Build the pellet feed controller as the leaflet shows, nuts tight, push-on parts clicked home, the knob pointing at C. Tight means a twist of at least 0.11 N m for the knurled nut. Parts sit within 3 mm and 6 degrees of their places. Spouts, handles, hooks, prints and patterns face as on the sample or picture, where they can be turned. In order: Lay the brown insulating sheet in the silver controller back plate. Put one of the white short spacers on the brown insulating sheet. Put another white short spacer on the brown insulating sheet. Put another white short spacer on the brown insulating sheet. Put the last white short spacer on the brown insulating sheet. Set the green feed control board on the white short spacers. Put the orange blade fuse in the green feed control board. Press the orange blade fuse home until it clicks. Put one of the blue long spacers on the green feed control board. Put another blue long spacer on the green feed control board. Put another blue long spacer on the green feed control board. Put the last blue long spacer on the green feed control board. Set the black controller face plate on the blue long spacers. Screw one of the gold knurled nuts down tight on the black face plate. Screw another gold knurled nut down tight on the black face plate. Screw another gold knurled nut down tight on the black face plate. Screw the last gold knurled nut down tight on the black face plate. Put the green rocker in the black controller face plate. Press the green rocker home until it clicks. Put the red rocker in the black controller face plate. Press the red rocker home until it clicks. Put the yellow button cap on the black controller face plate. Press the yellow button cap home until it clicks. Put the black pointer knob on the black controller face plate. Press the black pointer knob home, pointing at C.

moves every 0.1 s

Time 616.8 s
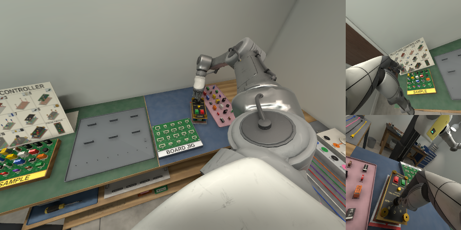C548 R543639407498600495471494404000t517544634i519553635m507548570r489546562e568551365 L350556275500600500563500423104t509510633i525388635m506387635r489387631e355554182 E461548

R501502498t498492500i498512500m500498508r500497507
R501498498t498487500i498517500m500498509r500497508
R501496497t497484501i498515501m499500507r500499506
R501496497500500500500t498485501m500500502
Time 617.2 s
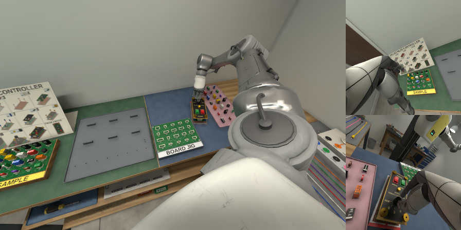C549 R543638405498600493472493404007t516534634i517568635m507546579r489543570e569549362 L351555274500600500563500423104t509510633i525388635m506387635r489387631e355553180 E461548

Rt499495500m500501501
R500498498t500501500
R500500499501500500500
R501504499502500499500e496499501
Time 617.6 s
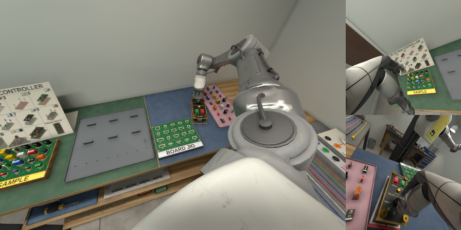C549 R543638405498600494472494404013t515530634i516571636m507547580r489543571e569549363 L351555274500600500563500423104t509510633i525388635m506387635r489387631e355553180 E461548

R501506498503500499500
R500505498
R501503498
hold
